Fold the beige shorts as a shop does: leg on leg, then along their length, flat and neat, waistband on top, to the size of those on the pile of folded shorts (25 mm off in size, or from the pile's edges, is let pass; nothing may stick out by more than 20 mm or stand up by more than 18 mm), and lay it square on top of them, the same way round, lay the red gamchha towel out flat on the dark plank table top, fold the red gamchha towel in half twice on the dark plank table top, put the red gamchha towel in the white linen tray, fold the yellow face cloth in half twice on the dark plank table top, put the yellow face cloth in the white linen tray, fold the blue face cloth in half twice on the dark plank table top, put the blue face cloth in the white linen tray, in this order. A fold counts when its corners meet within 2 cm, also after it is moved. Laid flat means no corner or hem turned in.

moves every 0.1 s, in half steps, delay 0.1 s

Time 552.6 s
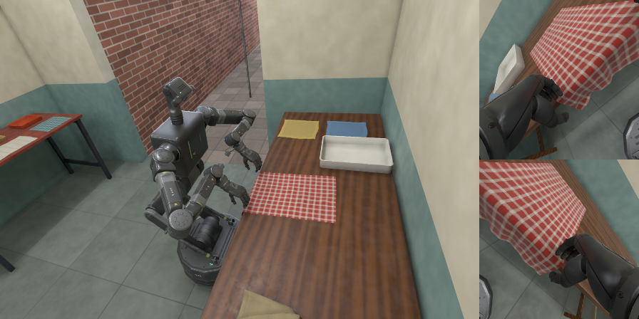C535 R468736487499600492599500487039t515520624i521574625m504573626r488574622l472576610e414692421 L487736554504600508412500547038t514480625i521427625m504427625r487426621l472424609e486694638

hold
hold
hold
hold
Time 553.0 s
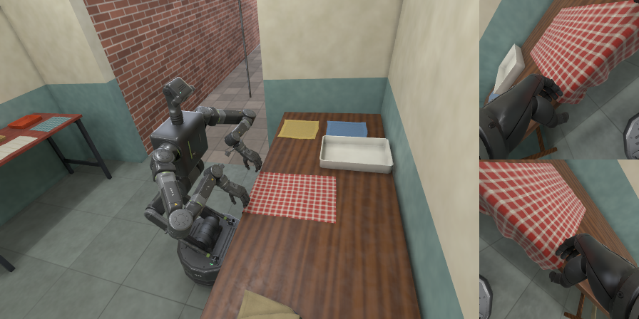C535 R468736487499600492599500487039t515520624i521574625m504573626r488574622l472576610e414692421 L487736554504600508412500547038t514480625i521427625m504427625r487426621l472424609e486694638

hold
hold
hold
hold
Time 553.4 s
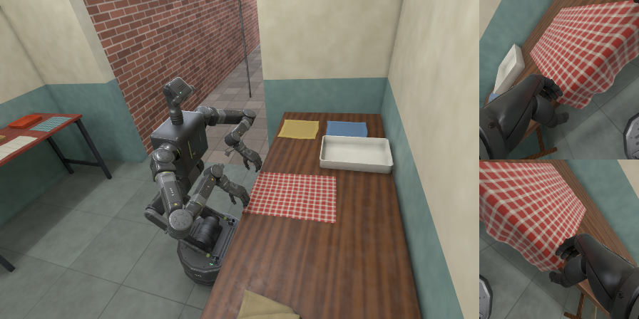C535 R468736487499600492599500487039t515520624i521574625m504573626r488574622l472576610e414692421 L487736554504600508412500547038t514480625i521427625m504427625r487426621l472424609e486694638

hold
hold
hold
hold
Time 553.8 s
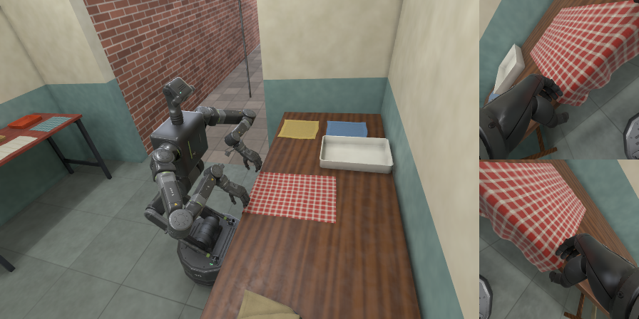C535 R468736487499600492599500487039t515520624i521574625m504573626r488574622l472576610e414692421 L487736554504600508412500547038t514480625i521427625m504427625r487426621l472424609e486694638

hold
hold
R505480496t500498500i500502500m500502500r500502500l500502500 L503482497t501502500i500498500m500498500r500498500l500499500
R512462492 L510464492l500498500
R520444485t500495500i500504500m500504500r500504500l500505500 L520444485t500505500i500496500m500496500r500496500l500496500
